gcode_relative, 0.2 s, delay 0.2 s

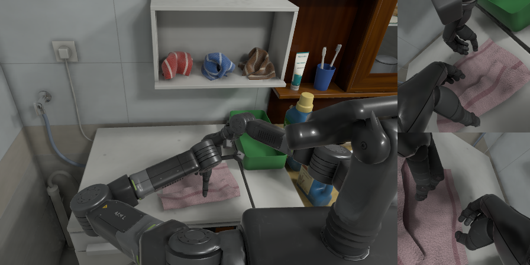R 606 135 44, 0 0 -100, 44 90 0, 19, tips 15 30 124, 21 64 125, 4 64 125, -12 65 122, -28 67 109. L 465 174 76, -2 0 -100, -99 -11 2, 87, tips 15 5 125, 21 -95 126, 4 -99 125, -12 -98 121, -28 -99 105. Base. Camera -252 249 786, 81 -7 -58, -6 -100 3

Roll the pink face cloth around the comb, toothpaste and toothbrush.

T1 G91 G1 X0.3 Y-3.6 Z0.3 A0.4 B0.1 C-4.6 S19.1
T2 G91 G1 X11.1 Y14.9 Z0.8 A0.0 B0.0 C-0.2 S57.7
T2 M100 (thumb) 0.0 -5.1 0.2
T2 M100 (index) 0.0 6.6 0.2
T2 M100 (middle) 0.0 7.0 0.0
T2 M100 (ring) 0.0 7.3 0.0
T2 M100 (little) 0.3 3.6 1.5
